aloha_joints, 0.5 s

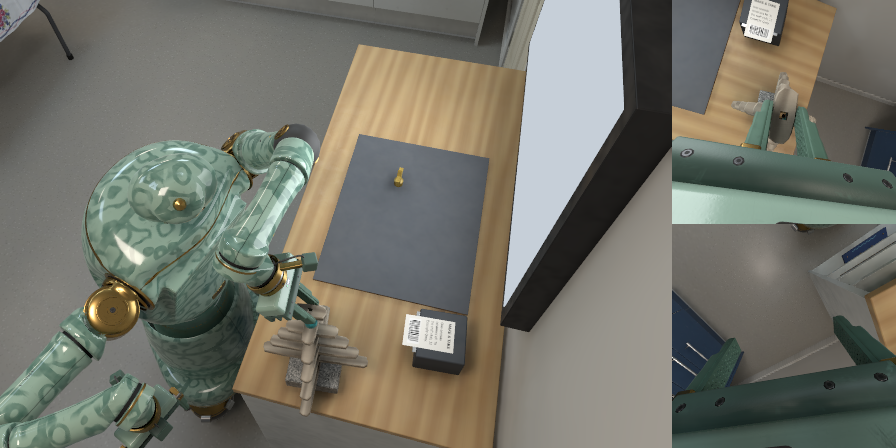R joints 78 97 -34 140 159 -130 100, 338 -367 121, 0 0 -100, 9 100 0, 110. L joints 155 -8 -93 71 -118 126 51, 515 -69 311, 47 18 -87, 34 -94 -1, 27. Torso joints 147. Base. Camera 770 -401 1239, -28 47 -84, 87 49 -1
[2.699, -0.133, -1.618, 1.243, -2.066, 2.197, 0.894, 0.24, 1.368, 1.688, -0.600, 2.445, 2.773, -2.264, 1.739, 1.00, 0.147, 0.000, 0.000, 0.000]

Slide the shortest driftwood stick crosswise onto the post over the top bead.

[2.675, -0.130, -1.615, 1.275, -2.075, 2.181, 0.934, 0.00, 1.368, 1.687, -0.600, 2.445, 2.773, -2.264, 1.739, 1.00, 0.147, 0.000, 0.000, 0.000]
